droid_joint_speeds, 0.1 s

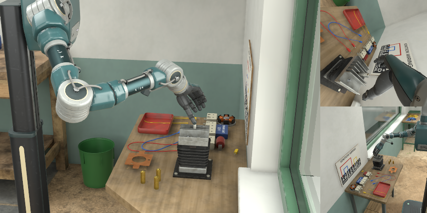R joints 29 49 -39 107 67 -53 -58, 538 -136 210, 48 -5 -88, 10 99 0, 96, tips 15 -12 123, 21 105 124, 4 106 125, -13 106 122, -28 101 104. Torso joints 876. Base. Camera 474 -1678 829, -3 93 -36, 100 4 0

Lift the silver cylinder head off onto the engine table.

[-0.04, -0.03, -0.02, -0.06, -0.02, 0.06, -0.06, 0.08, 0.000, 0.100, 0.010, 0.000, -0.100, 0.010, 0.001, -0.058, -0.004, 0.002, -0.065, 0.001, 0.002, -0.056, 0.018, 0.000, 0.000, 0.000, 0.00]
